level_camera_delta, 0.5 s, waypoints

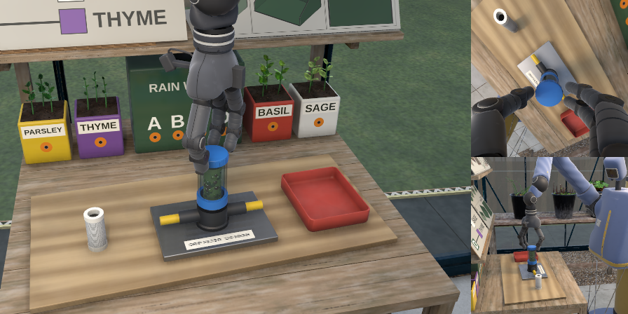R -25 476 772, -1 100 0, 38 1 92, 56, tips 0 -40 177, 15 38 178, -15 38 178. Camera 648, 1 54 84, 100 -3 0

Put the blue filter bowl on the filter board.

R499500499500619499501t500500500i500500500m500500500
